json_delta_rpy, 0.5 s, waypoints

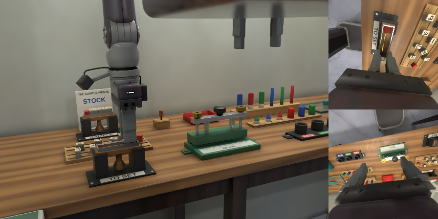R 323 -134 282, 0 0 -100, 0 100 0, 94. L 358 187 89, 1 0 -100, 100 -2 1, 19. Base. Camera -267 331 309, 91 -34 -25, -36 -93 -3

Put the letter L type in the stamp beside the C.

{"right": {"position": {"x": -0.1, "y": -0.8, "z": 0.7}, "rotation": {"roll": -0.3, "pitch": -0.2, "yaw": 0.0}}, "left": {"position": {"x": 4.5, "y": 0.4, "z": 6.0}, "rotation": {"roll": 0.0, "pitch": -0.2, "yaw": -0.3}, "grip": 0.46}, "base": {"forward": -0.2, "left": 0.3, "turn_left": 0.0}}
